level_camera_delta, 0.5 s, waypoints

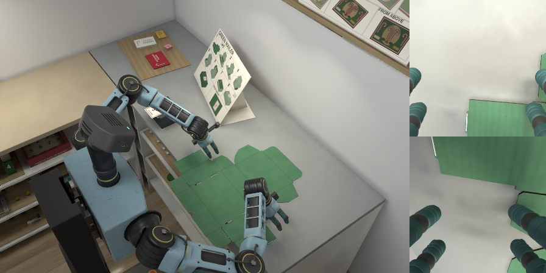R 242 1348 821, 41 91 0, -54 24 81, 59, tips 19 -40 131, 19 35 132, -19 40 131, -19 -40 131. L -24 1344 1203, 13 91 40, 56 26 -78, 102, tips 19 59 131, 19 -59 131, -19 -59 131, -19 56 132. Base. Camera 1394, -2 73 68, 100 2 0

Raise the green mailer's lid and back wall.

R529470520549510530504t500500499i500504499m500500500r500500500 L508487429482435491501t500500500i500500500m500500500r500502499 B500500500
